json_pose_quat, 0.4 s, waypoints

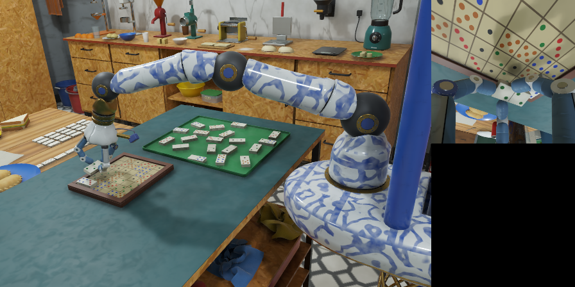R 721 281 44, 28 9 -96, -7 99 7, 27, tips 0 -20 131, 20 10 132, -20 10 132. Base. Camera -110 892 546, 51 -75 -42, -84 -54 -5
{"arm": {"position": [0.721, 0.281, 0.044], "rotation": [0.143, -0.031, 0.988, 0.041], "gripper": 0.027, "thumb": [0.000, -0.020, 0.131], "index": [0.020, 0.010, 0.132], "middle": [-0.020, 0.010, 0.132]}, "base": [0.000, 0.000, 0.000]}

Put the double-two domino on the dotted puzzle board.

{"arm": {"position": [0.722, 0.282, 0.034], "rotation": [0.147, -0.033, 0.987, 0.060], "gripper": 0.012, "index": [0.015, 0.009, 0.130], "middle": [-0.016, 0.009, 0.130]}}
